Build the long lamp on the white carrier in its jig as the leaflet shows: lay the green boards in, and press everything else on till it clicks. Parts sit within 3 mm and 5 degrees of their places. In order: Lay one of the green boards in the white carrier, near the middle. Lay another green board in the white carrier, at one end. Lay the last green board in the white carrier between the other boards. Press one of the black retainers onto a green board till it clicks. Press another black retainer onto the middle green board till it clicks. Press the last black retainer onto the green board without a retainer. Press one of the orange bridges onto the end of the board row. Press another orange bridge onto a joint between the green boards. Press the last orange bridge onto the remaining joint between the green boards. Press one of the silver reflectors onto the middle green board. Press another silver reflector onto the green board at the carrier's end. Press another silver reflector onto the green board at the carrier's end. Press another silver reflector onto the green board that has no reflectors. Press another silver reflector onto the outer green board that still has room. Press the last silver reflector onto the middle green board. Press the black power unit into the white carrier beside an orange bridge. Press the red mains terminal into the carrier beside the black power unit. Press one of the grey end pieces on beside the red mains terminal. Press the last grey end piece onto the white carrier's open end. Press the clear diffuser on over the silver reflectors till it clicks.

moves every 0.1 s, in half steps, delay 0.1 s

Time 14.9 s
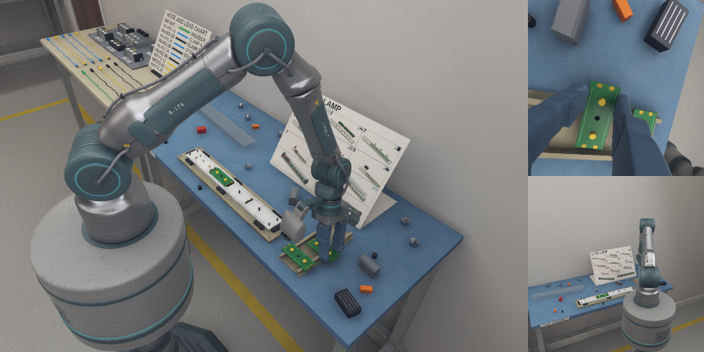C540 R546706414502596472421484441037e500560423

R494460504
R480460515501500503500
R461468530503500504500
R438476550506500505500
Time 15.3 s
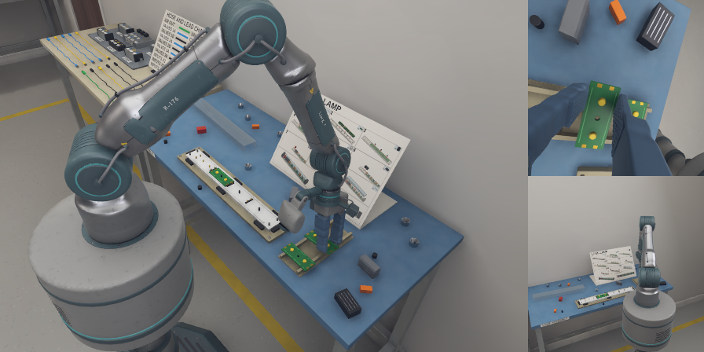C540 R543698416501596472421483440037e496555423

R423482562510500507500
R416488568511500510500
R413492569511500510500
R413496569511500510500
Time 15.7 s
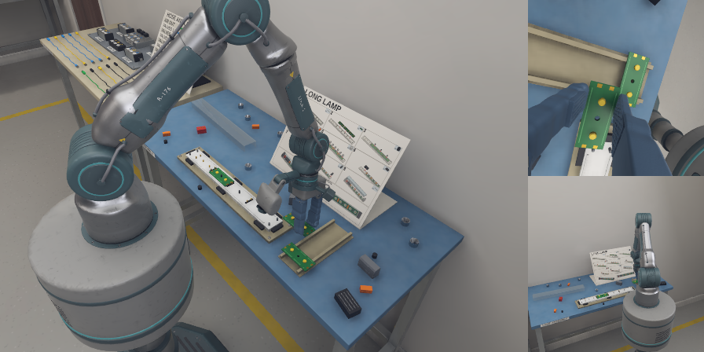C540 R527695429496597478422483439037e488548429

R413498569511500510500
R415502570511500510500
R416508568511500510500
R434520553512500508500
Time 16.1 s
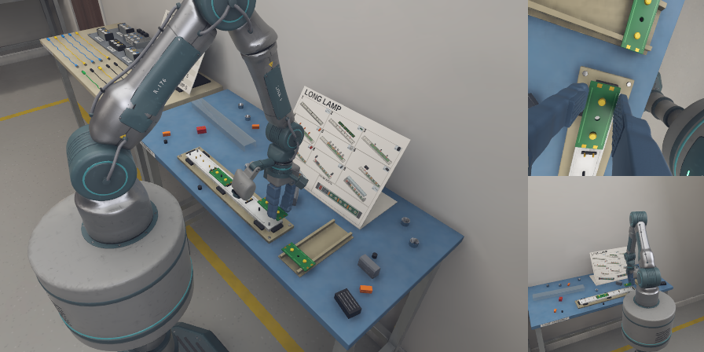C540 R509696444490598484424482438037e481545437

R457528533508502506500
R480520515505502504500
hold
hold
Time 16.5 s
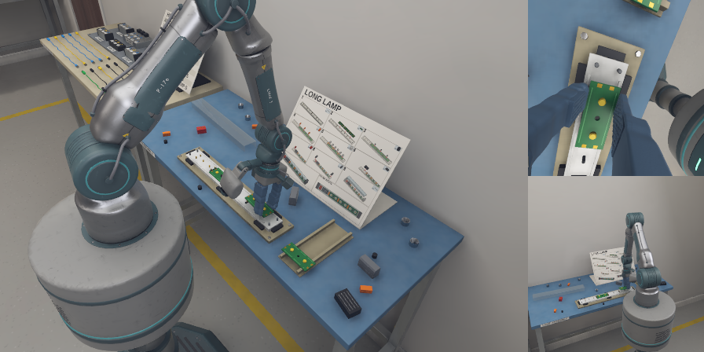C540 R501700451487598488424482438037e481547442

hold
R498498499491498491500
R498498499483496485500
R496502503487498489500
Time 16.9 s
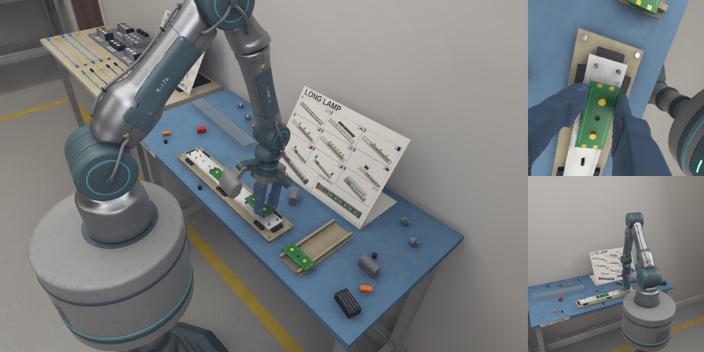C540 R501700450490598484424482438037e480547443

R497508501
R499514497
R499516497
R498510499
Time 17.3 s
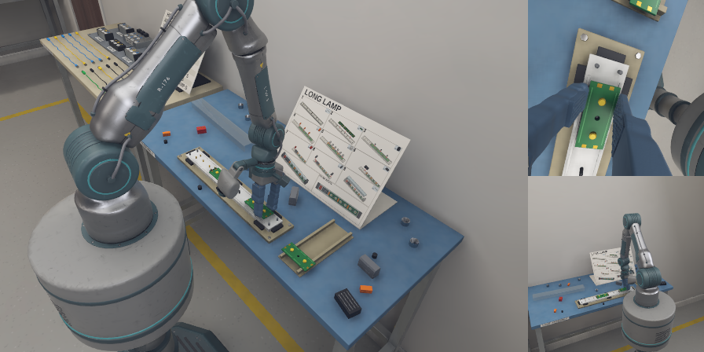C540 R501703451493598481424482438037e480549447

hold
hold
R496498498498500499510
R496498498498500499508
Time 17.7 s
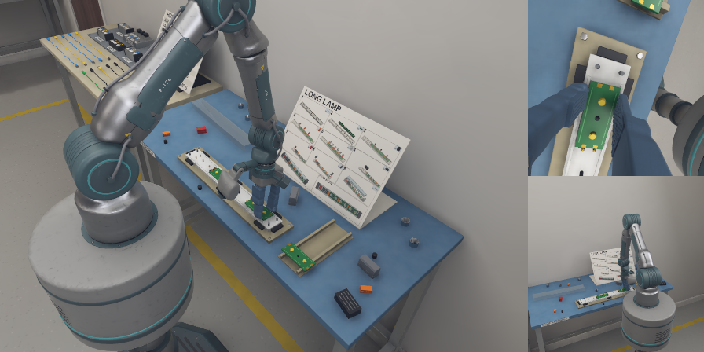C540 R501704451493598481423482438037e481550448

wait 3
R498498499
hold
hold
R496498498
R495492497
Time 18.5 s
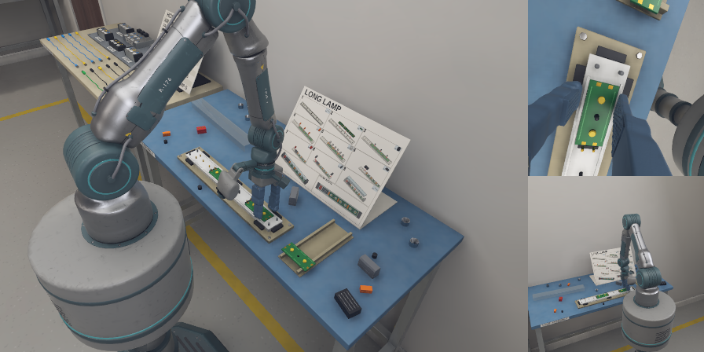C540 R501704451493598480423482438045e481550448

R496472498
R496456498
R496466498
hold
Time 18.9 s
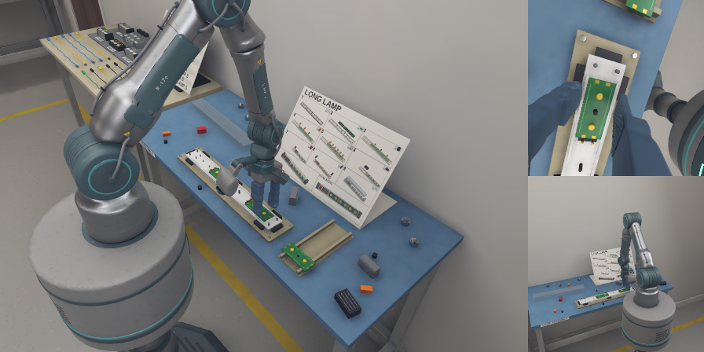C540 R500699450493598480423482438045e477546446

hold
hold
hold
hold
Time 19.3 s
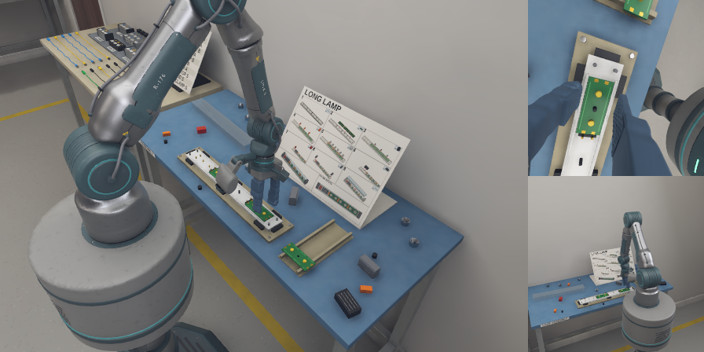C540 R500698450493598480423482438045e477545445

hold
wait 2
R512494475502500501500
R528492451504500502500
R541492429505500503500
